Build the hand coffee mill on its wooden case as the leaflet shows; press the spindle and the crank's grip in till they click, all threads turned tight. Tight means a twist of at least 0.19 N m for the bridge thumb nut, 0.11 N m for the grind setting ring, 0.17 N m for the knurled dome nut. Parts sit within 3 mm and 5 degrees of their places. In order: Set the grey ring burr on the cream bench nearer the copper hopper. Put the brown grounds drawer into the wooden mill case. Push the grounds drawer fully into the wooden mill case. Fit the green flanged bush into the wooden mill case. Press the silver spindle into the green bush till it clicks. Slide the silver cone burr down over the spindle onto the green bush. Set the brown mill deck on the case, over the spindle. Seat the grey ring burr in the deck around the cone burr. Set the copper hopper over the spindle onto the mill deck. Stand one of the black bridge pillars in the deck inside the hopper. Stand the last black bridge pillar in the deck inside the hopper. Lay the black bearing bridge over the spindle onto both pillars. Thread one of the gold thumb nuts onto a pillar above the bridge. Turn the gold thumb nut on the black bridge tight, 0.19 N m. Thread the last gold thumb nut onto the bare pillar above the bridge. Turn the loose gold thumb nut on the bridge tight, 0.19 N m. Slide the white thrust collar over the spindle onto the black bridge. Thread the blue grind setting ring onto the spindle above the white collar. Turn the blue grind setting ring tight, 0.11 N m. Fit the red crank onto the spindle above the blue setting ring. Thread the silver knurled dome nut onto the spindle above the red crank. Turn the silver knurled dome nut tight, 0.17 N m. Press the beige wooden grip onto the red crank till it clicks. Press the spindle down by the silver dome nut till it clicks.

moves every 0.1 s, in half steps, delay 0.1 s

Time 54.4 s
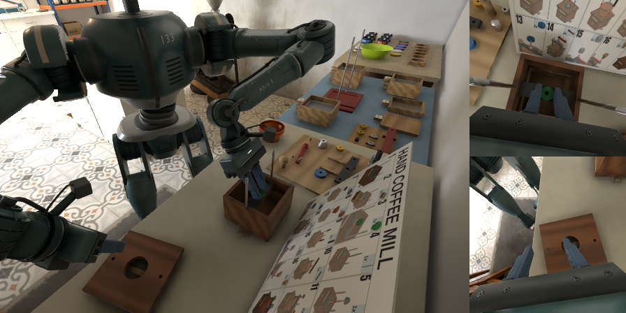C538 R430604317517587547594500467059e357560330 L511605349541586470441500419023e546533406

hold
hold
hold
hold
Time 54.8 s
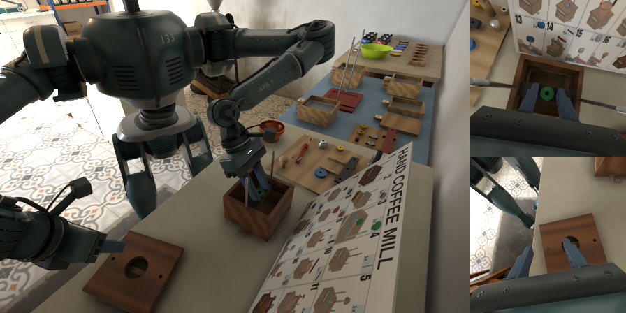C538 R430604317517587547594500467059e357560330 L511605349541586470441500419035e546533407

L497488502
L494472505
L484456512
L475446521501500502494
L474436539500498500500
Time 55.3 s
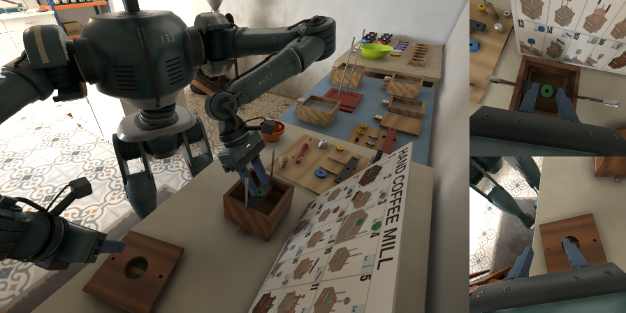C538 R430604317517587547594500467059e357560330 L509599351541586470441500419035e546529407

L475428558
L487426577500496500500
L504428586503494500500
L533440585503492500500
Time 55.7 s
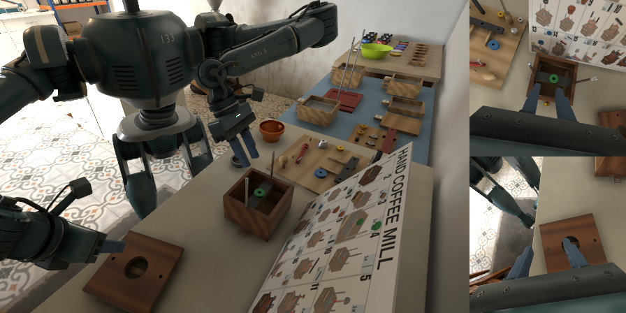C538 R430604317517586547594500467059e357560330 L505584364541586471442499418029e549521415

L560458578500492500500e544492607
L587484561500494500500e548516626
L604504543500494500500e540536629
L610524521503492500500
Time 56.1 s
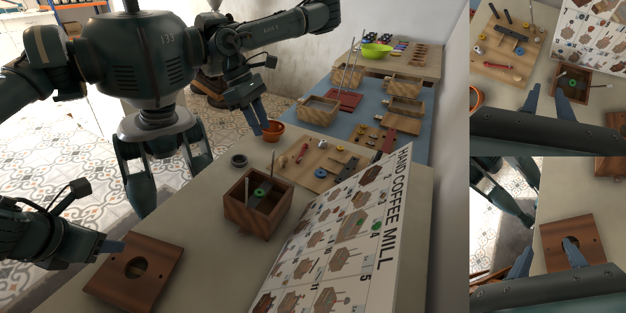C538 R430604317517586547594500467059e357560331 L518577378542586472446499416029e558524439

L611538506502492499500
L607548491500492500500
L606554482500492500500
L602558473499494498500
